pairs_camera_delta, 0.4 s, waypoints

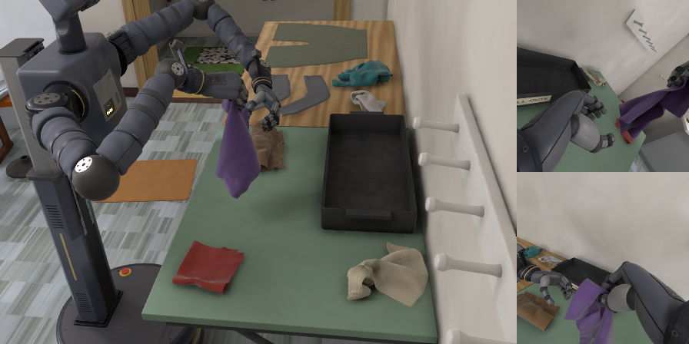R -57 -192 1448, 26 40 88, 95 -28 -16, 0, tips 15 43 124, 22 53 126, 2 49 126, -13 47 121, -27 49 109. L -6 -157 1647, -50 73 -46, -85 -34 40, 40, tips 15 -19 125, 21 -74 126, 4 -74 126, -13 -75 122, -27 -76 109. Base. Camera 1019, -6 -83 -55

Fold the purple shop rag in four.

R: position x=-1 y=-1 z=+0 rotation rx=+0.1 ry=+0.0 rz=+0.0 thumb thumb_x=+6 thumb_y=+38 thumb_z=-22 index index_x=-3 index_y=-24 index_z=-11 middle middle_x=+4 middle_y=-13 middle_z=-7 ring ring_x=+0 ring_y=+0 ring_z=+0 little little_x=+0 little_y=+0 little_z=+0 | L: position x=+11 y=+16 z=-43 rotation rx=+4.7 ry=+4.7 rz=+12.1 grip=-1 thumb thumb_x=+0 thumb_y=-1 thumb_z=+0 index index_x=+0 index_y=+0 index_z=+0 middle middle_x=+0 middle_y=+0 middle_z=+0 ring ring_x=+0 ring_y=+0 ring_z=+0 little little_x=+0 little_y=+0 little_z=+0 | base forward=+0 left=+0 turn_left=+0.0
